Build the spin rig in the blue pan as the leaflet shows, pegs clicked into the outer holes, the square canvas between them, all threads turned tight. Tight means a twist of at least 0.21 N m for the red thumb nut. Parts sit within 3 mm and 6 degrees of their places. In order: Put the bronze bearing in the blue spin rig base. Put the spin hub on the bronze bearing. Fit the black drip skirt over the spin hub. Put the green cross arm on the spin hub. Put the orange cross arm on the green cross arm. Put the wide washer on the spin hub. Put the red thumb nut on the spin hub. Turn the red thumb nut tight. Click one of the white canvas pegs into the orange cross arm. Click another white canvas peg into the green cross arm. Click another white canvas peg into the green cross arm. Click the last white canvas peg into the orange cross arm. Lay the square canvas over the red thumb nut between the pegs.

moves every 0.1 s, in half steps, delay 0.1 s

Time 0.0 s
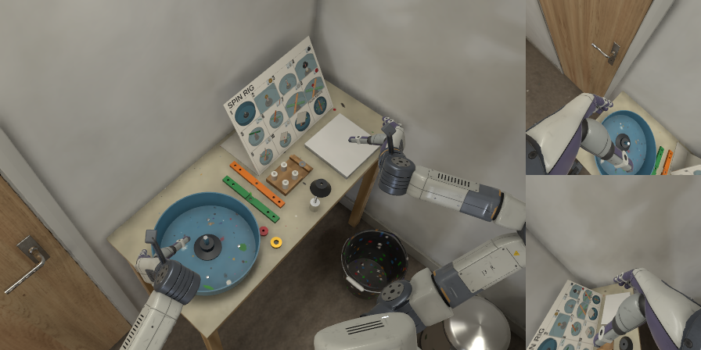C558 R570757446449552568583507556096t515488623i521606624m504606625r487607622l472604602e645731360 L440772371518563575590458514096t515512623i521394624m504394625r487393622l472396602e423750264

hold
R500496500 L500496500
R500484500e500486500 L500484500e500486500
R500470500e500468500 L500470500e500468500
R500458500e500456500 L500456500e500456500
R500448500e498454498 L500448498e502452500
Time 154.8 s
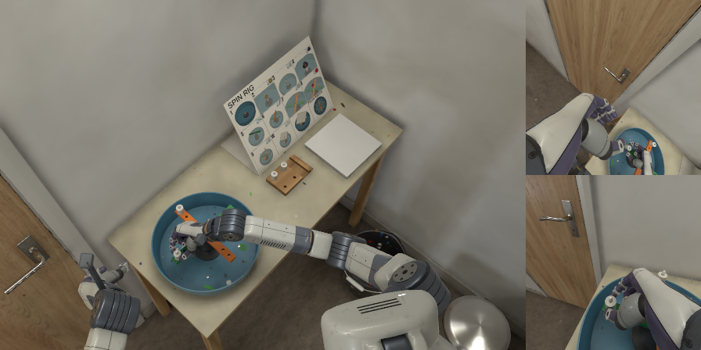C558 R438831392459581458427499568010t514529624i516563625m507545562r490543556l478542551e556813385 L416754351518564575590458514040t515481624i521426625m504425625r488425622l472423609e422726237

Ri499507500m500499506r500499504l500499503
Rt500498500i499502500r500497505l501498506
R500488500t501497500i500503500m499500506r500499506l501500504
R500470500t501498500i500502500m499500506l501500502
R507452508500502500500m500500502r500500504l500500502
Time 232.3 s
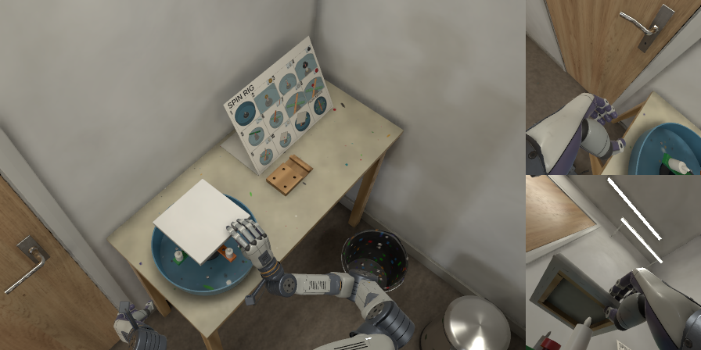C558 R477814402432488572504401488009t516532623i522556625m504556625r487555621l472554609e579887384 L417824351518564575590458514040t515481624i521426625m504425625r488425622l472423609e422796237

R500502500
hold
hold
R500508498
R501518496
R501524496502502500500
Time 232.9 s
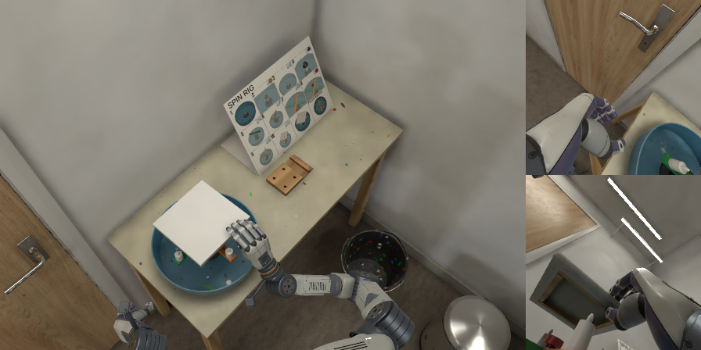C558 R477815402432488572504401488008t516532623i522556625m504556625r487555621l472554610e580888384 L416824351518564575590458514040t515481624i521426625m504425625r488425622l472423609e422796237

R500524498
R500522500
R500520500t498522491i498485493r501497499l501499499
R500518498
R500518498
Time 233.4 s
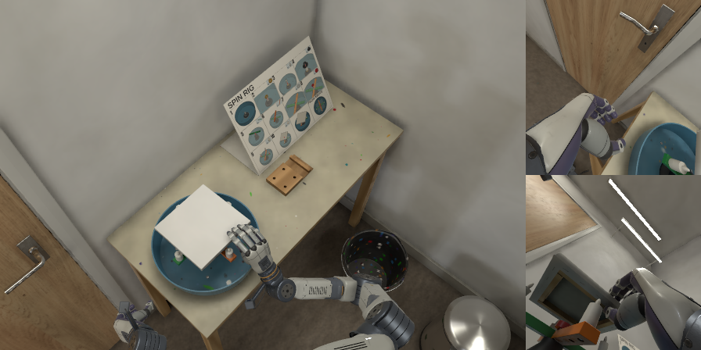C558 R477821401432488573504401487008t516532623i522555625m504556625r487555621l472554610e583889382 L416824351518564575590458514040t515481624i521426625m504425625r488425622l472423609e422796237

R500518500
R500516502
R500514500
R500512500
R500508500
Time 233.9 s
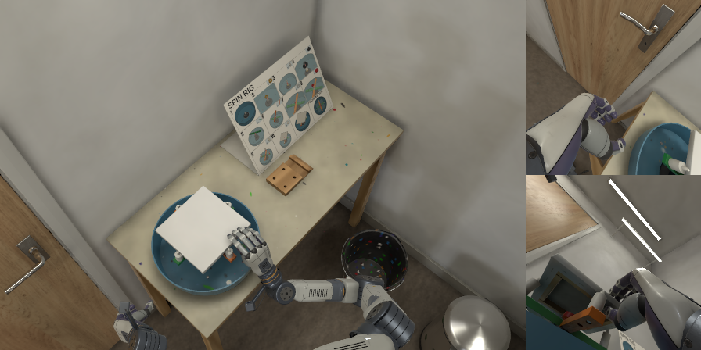C558 R477826401432488573504401487008t516532623i522555625m504556625r488555622l473555609e585889380 L416824351518564575590458514040t515481624i521426625m504425625r488425622l472423609e422796237

hold
hold
hold
Rt499512497i499493497m500498499r500498499
Rt500501500i500499500m500499500r500500501l500501500
Rt500498500i500502500m500502500r500502500l500502500
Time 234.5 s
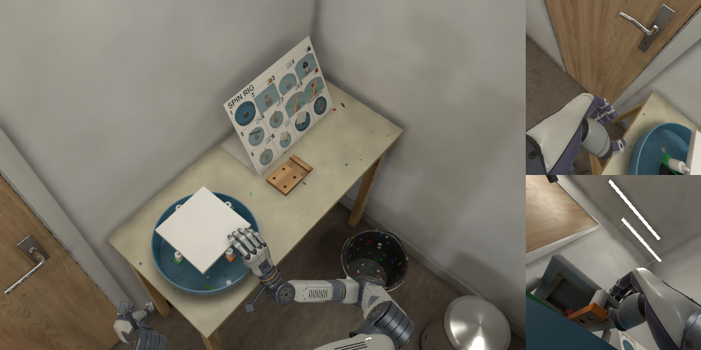C558 R477827401432488573504401487010t516531623i522556625m504556625r488555621l473554609e585890380 L416824351518564575590458514040t515481624i521426625m504425625r488425622l472423609e422796237

Rt500497500i500504500m500504500r500505500l500503500
Rt499491500i500514500m500510500r500512499l499514500
Rt499488500i500517499m500516500r500516500l500517500
Rt499491501i499513500m500512501
Rt500499501i499505500m500507500l501509500
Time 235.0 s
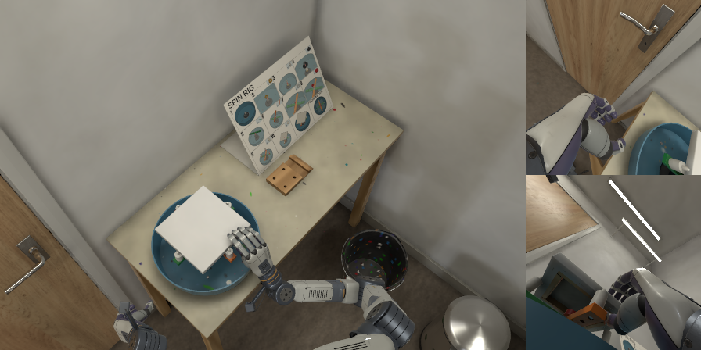C558 R477827401432488573504401487035t515520624i522571625m504569625r487569622l472569609e585890380 L416824351518564575590458514040t515481624i521426625m504425625r488425622l472423609e422796237

hold
Rt500503500i500499500
Ri500499500
hold
R509500494
R526500485
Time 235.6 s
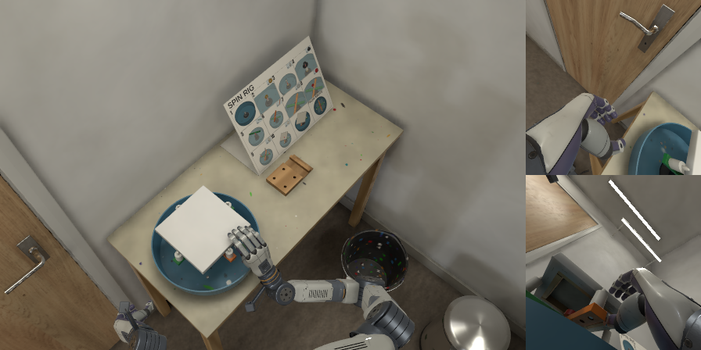C558 R477827401432488573504401487036t515521624i521573625m504573625r488573622l473575609e585890380 L416824351518564575590458514040t515481624i521426625m504425625r488425622l472423609e422796237

R544500483
R560498488
R569494510
R574490538
R576488557e593444532
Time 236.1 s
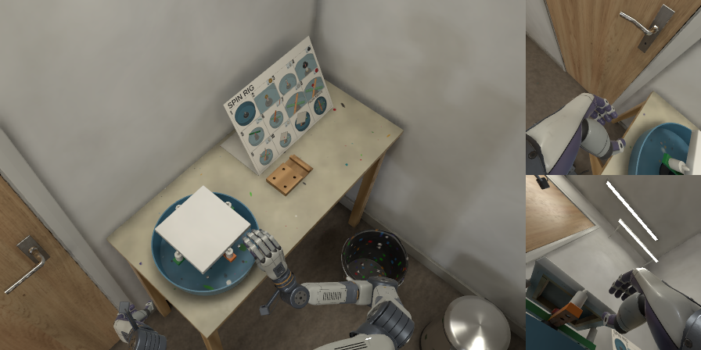C558 R490826399432488573504401487036t515521624i521572625m504573625r488573622l473575609e598888380 L416824351518564575590458514040t515481624i521426625m504425625r488425622l472423609e422796237

R576488565e597430533
R569490559e585432524
R554492546e567444514
R535494530e540464506
Re516484503
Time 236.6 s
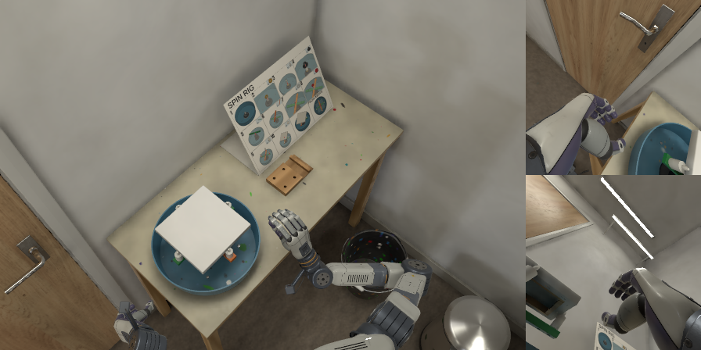C558 R507823414432488572504401487036t515521624i521572625m504573625r488573622l473575609e621872387 L417824351518564575590458514040t515481624i521426625m504425625r488425622l472423609e422796237

hold
hold
hold
hold
hold
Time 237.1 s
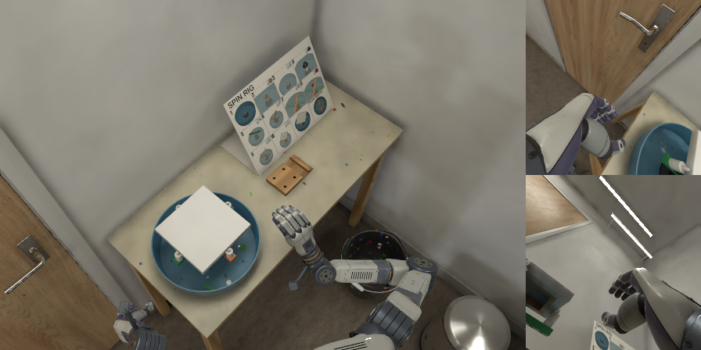C558 R509823416432488573504401487036t515521624i521572625m504573625r488573622l473575609e623869387 L416824351518564575590458514040t515481624i521426625m504425625r488425622l472423609e422796237

hold
hold
hold
hold
hold
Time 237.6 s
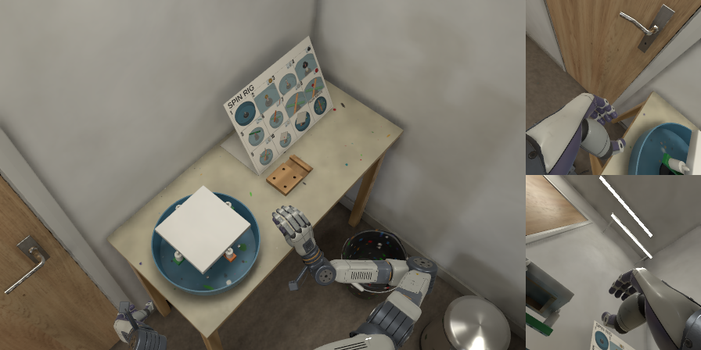C558 R509823415432488573504401487036t515521624i521572625m504573625r488573622l473575609e623870387 L416824351518564575590458514040t515481624i521426625m504425625r488425622l472423609e422796237

hold
hold
hold
hold
hold
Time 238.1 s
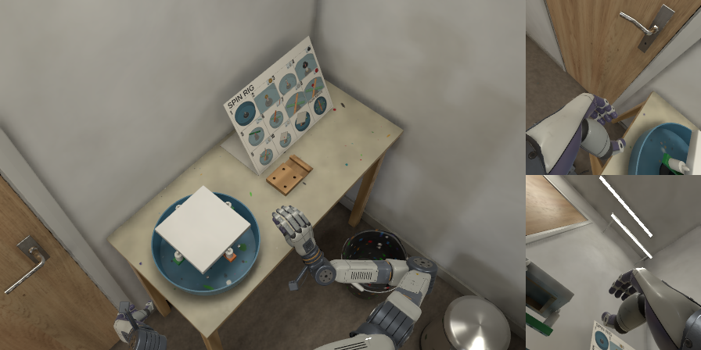C558 R509823415432488573504401487036t515521624i521572625m504573625r488573622l473575609e623870387 L416824351518564575590458514040t515481624i521426625m504425625r488425622l472423609e422796237

done
